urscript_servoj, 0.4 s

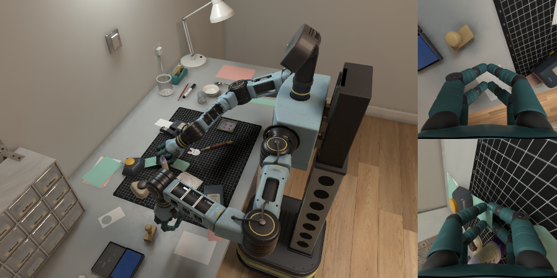R joints 68 -6 -86 71 26 -60 -121, 567 182 775, 67 33 -67, -58 -34 -74, 0, tips 18 -8 130, 19 8 131, -19 7 131, -19 -8 130. L joints 88 101 -86 114 -89 92 -102, 350 470 838, 1 0 -100, -43 -90 0, 0, tips 18 6 130, 19 -7 131, -19 -6 130, -19 7 130. Torso joints 557. Camera -6 890 1740, 30 -65 -70, -92 -38 -4
servoj([1.1826, -0.0978, -1.5091, 1.2367, 0.4544, -1.0414, -2.1064]) # right
rq_move(255) # right
set_thumb([0.018, -0.008, 0.130]) # right
set_index([0.019, 0.008, 0.131]) # right
set_middle([-0.019, 0.007, 0.131]) # right
set_ring([-0.019, -0.008, 0.130]) # right
servoj([1.5432, 1.7673, -1.4999, 1.9951, -1.5470, 1.6011, -1.7845]) # left
rq_move(255) # left
set_thumb([0.018, 0.006, 0.130]) # left
set_index([0.019, -0.007, 0.131]) # left
set_middle([-0.019, -0.006, 0.130]) # left
set_ring([-0.019, 0.007, 0.130]) # left
set_torso([0.557])

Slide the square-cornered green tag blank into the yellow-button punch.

servoj([1.1861, -0.1108, -1.5062, 1.2086, 0.4631, -1.0298, -2.1188]) # right
set_thumb([0.018, -0.007, 0.131]) # right
set_index([0.019, 0.005, 0.129]) # right
set_middle([-0.019, 0.003, 0.129]) # right
set_ring([-0.019, -0.006, 0.130]) # right
set_thumb([0.018, 0.004, 0.129]) # left
set_index([0.019, -0.003, 0.129]) # left
set_middle([-0.019, -0.002, 0.129]) # left
set_ring([-0.019, 0.003, 0.129]) # left
